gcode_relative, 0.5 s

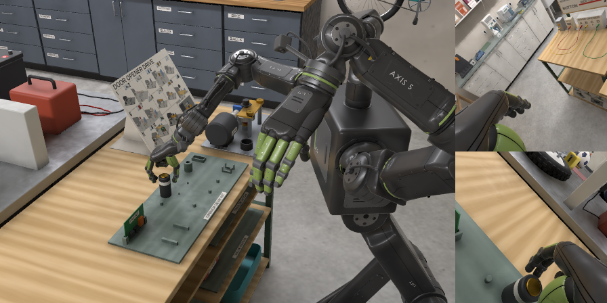R 536 -217 75, 0 1 -100, 98 -17 0, 48, tips 15 15 124, 24 78 125, 6 78 125, -10 40 66, -21 39 60. L 271 416 508, 0 1 -100, -77 -64 0, 96, tips 15 12 123, 21 -106 124, 4 -106 125, -13 -107 122, -28 -104 102. Base. Camera 385 1085 939, -3 -86 -51, -100 5 -1

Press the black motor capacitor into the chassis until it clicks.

T1 G91 G1 X0.0 Y-0.1 Z0.0 A-0.1 B0.0 C0.2 S16.5
T1 M100 (thumb) 0.9 7.3 0.4
T1 M100 (index) -0.8 -9.0 0.3
T1 M100 (middle) 0.0 -9.3 0.6
T2 G91 G1 X0.3 Y0.0 Z-0.1
